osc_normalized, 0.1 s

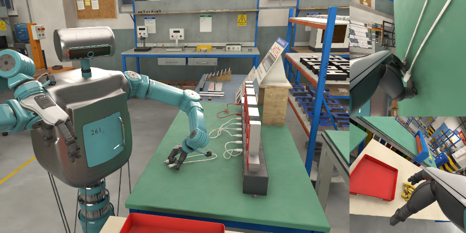R 416 -355 371, 0 0 -100, 100 0 0, 96, tips 15 -12 123, 21 106 124, 4 106 125. L 319 218 2, -27 -44 -85, 85 -53 0, 11, tips 18 -28 106, 18 -66 107, 6 -43 74. Base. Camera 1009 -686 675, -56 76 -35, 81 58 -3

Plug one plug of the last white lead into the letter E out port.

[0.000, 0.000, 0.000, 0.000, 0.000, 0.000, -1.00, 0.000, 0.000, 0.000, 0.000, 0.000, 0.000, 0.000, 0.000, 0.000, 0.004, -0.003, -0.016, 0.000, 0.000, 0.000, 0.75, 0.000, 0.000, 0.000, 0.000, 0.000, 0.000, 0.000, 0.000, 0.000, 0.000, 0.000, 0.000]
